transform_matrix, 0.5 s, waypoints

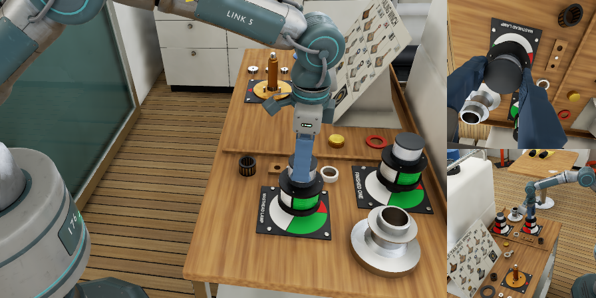R 705 -108 142, -1 1 -100, 42 91 0, 55. Camera 473 -624 634, 10 76 -64, 98 -19 -7
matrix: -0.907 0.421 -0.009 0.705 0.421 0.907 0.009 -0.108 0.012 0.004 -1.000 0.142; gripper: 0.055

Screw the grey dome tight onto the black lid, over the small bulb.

matrix: 0.005 1.000 -0.003 0.722 1.000 -0.005 -0.005 -0.132 -0.005 -0.003 -1.000 0.141; gripper: 0.045
